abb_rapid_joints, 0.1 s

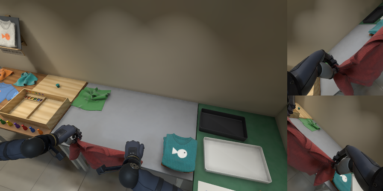R joints 92 51 -77 131 56 -79 66, 492 -117 298, 21 6 -98, 94 26 22, 0, tips 16 43 123, 21 57 126, 4 53 125, -13 48 122, -28 50 109. L joints 78 53 -60 133 53 -88 62, 491 161 299, 21 -3 -98, -96 16 -21, 0, tips 17 -44 122, 20 -58 126, 4 -52 124, -12 -50 122, -27 -52 110. Torso joints 675. Base. Camera 198 -270 1020, 66 20 -72, 28 -96 -2
T_ROB_R: MoveAbsJ [92.2,50.6,-77.1,130.8,55.8,-79.0,66.2], vmax, fine, tool0;
T_ROB_R: g_MoveTo 0.0;
T_ROB_R: Set_thumb [16.2,42.6,122.8];
T_ROB_R: Set_index [20.6,56.6,126.2];
T_ROB_R: Set_middle [4.3,53.0,124.9];
T_ROB_R: Set_ring [-12.9,48.3,122.0];
T_ROB_R: Set_little [-27.6,49.8,109.4];
T_ROB_L: MoveAbsJ [77.8,53.5,-60.1,132.6,53.4,-88.2,61.7], vmax, fine, tool0;
T_ROB_L: g_MoveTo 0.0;
T_ROB_L: Set_thumb [16.6,-43.8,122.2];
T_ROB_L: Set_index [20.4,-58.0,125.5];
T_ROB_L: Set_middle [4.1,-51.8,124.5];
T_ROB_L: Set_ring [-12.4,-49.7,121.6];
T_ROB_L: Set_little [-27.5,-52.0,109.5];
Set_torso [674.5];
Set_base [0.0,0.0,0.0];

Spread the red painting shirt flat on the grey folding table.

T_ROB_R: MoveAbsJ [92.3,50.8,-76.9,131.1,56.4,-79.2,66.3], vmax, fine, tool0;
T_ROB_R: Set_thumb [17.2,58.1,116.5];
T_ROB_R: Set_index [19.9,42.0,120.5];
T_ROB_R: Set_middle [4.1,48.7,122.3];
T_ROB_R: Set_ring [-12.9,48.2,122.0];
T_ROB_R: Set_little [-27.4,50.2,109.4];
T_ROB_L: MoveAbsJ [77.9,53.6,-60.0,133.1,53.6,-88.5,61.9], vmax, fine, tool0;
T_ROB_L: Set_thumb [16.9,-57.8,116.1];
T_ROB_L: Set_index [19.9,-45.0,120.6];
T_ROB_L: Set_middle [4.7,-48.9,123.3];
T_ROB_L: Set_ring [-12.4,-49.6,121.6];
Set_base [0.4,0.0,0.0];
